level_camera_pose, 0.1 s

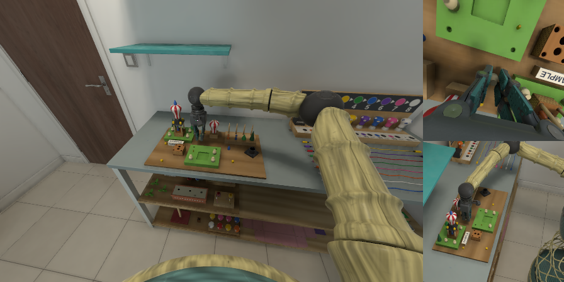R -67 489 661, 1 100 0, -99 1 14, 16. Camera 553, 0 62 78, 100 0 0
R483622415501600500401501514016

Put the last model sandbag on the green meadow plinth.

R481617405501600499401501514000
